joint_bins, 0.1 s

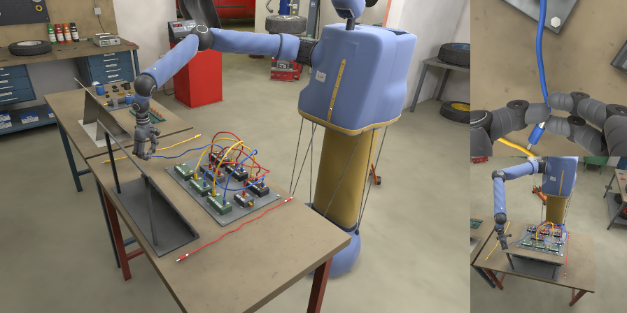R joints 102 29 -124 63 -68 21 99, 976 -358 43, 1 1 -100, 90 44 1, 0, tips 0 -10 158, 15 7 160, -15 7 158. Torso joints 698. Base. Camera 1446 938 830, -52 -68 -51, -80 60 1

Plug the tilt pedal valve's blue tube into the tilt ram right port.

132 128 128 129 125 135 125 0 128 128 128 128 128 128 128 128 128 128 128 128 128
